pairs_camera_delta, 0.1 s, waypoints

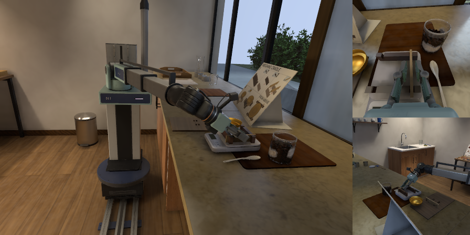R 230 63 724, 81 50 29, 12 35 -93, 20. Base. Camera 352, 5 -94 -34

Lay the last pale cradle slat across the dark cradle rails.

position x=+0 y=-24 z=-6 rotation rx=-0.4 ry=+0.4 rz=-0.7 grip=-1 | base forward=+1 left=+0 turn_left=+0.0
